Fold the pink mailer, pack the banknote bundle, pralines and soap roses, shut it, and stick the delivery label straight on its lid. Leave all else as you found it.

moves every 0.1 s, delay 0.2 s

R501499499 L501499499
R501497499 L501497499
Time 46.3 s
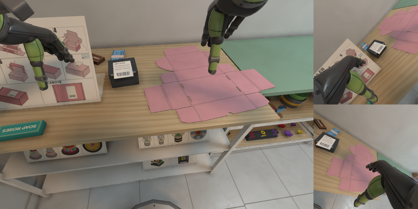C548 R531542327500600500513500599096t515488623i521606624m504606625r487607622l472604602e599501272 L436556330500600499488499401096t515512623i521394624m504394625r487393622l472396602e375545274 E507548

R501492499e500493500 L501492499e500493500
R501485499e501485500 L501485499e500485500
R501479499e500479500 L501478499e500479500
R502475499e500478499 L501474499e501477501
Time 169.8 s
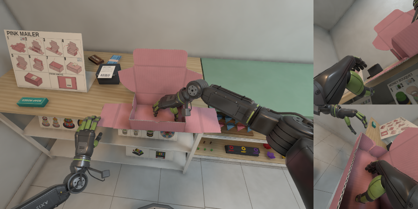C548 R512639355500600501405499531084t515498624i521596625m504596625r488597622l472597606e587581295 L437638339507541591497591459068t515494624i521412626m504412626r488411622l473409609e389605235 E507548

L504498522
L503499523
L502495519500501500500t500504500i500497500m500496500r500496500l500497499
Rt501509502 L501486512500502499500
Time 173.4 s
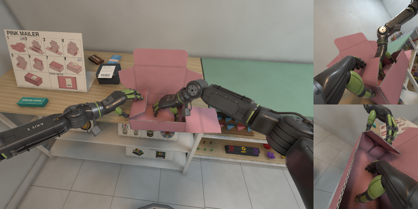C548 R513639355500600501405500531084t515497625i521596625m504596625r488597622l472597606e587581295 L477620352557576530442564449080t513500624i520406626m504406626r488404622l473404606e383584275 E507548

L511503502493504512500t503493500i501500499m500498500e508462530
Rm502502502 L512504502493504511500t503497500i501497499e512462530
L511504502493503511500e516458530
L509505501494501512500e521453531
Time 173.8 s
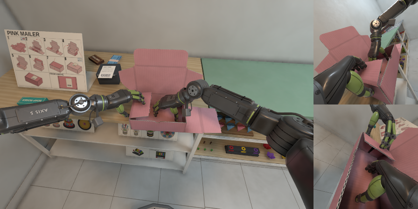C548 R513639355500600501405499531084t515497625i521596625m504595625r488597622l472597606e587581295 L478622352544588518428546448072t512497624i520412626m504408625r488409622l473407608e384568287 E507548

L509507500494501513500e528450530
Rt500507500m501502501 L508509501494502515500
L506509503495505516500
Rm501502501 L504509504496510515500t504493501i500501500
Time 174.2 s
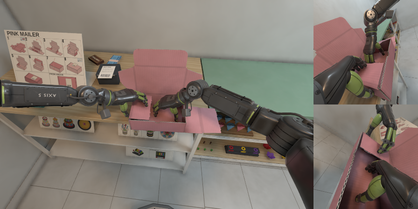C548 R513639355500600501405499531084t515497625i521596625m504596626r488597622l472597606e587581295 L479625353527596508420527447076t511498624i521409626m504407625r488409622l473408608e392548299 E507548

L504510504496513513500t502489501i500503501m500503500r500503500l500502501
L504511504496514513500t501489500i500504500
L503511504497514512500t501489500i500504500m500503500r500504500l500503501
L502510503497513508500t501495500i500502500r500501500l500503501
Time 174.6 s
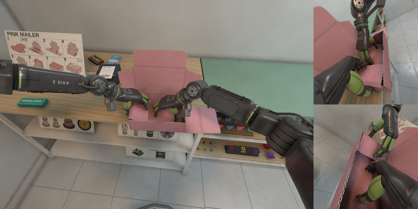C548 R512639355500600501405499531084t515497624i521596625m504596625r488597622l472597606e586581295 L478628354506600501409505458070t515494625i521410626m504408625r488409622l473409608e401542306 E507548

L500511501496512503500t500495500i500502500m500503500r500501500l500504500
Rt500508501 L498512500494510496500t500496500i500502500m500504500l500504500
Rt500508502 L496513499493508491500
L494513498493508489500t500496500i500503500m500504500r500502500l499502500
